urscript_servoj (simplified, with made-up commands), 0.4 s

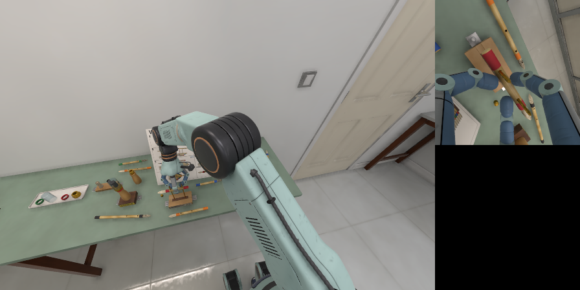R joints -29 41 75 7 76 -95, 410 295 114, -39 1 -92, -48 85 21, 21, tips 0 -21 132, 11 6 147, -19 10 132. Torso joints 246. Base. Camera 54 192 698, 70 -16 -70, -22 -98 0
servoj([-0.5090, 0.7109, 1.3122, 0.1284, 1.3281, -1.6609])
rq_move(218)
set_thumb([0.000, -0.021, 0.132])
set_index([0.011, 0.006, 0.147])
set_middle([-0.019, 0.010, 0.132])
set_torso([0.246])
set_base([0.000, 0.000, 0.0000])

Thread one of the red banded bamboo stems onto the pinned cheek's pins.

servoj([-0.5020, 0.7925, 1.3273, 0.1303, 1.2304, -1.6805])
rq_move(245)
set_thumb([0.000, -0.021, 0.133])
set_index([0.005, 0.003, 0.144])
set_middle([-0.018, 0.011, 0.132])
